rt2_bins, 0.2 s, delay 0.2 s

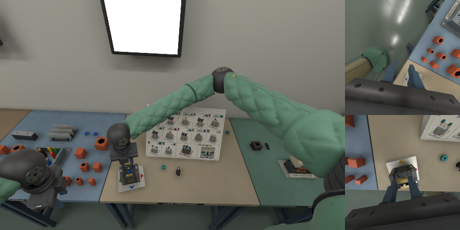R 665 -27 1006, -1 0 -100, -50 -87 0, 29. L 648 223 1101, 0 0 -100, 87 -50 0, 33. Base. Camera 274 112 1681, 49 -54 -69, -70 -71 5

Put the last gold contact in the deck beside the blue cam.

0 128 129 125 128 128 128 199 128 128 128 128 128 128 178 128 128 128
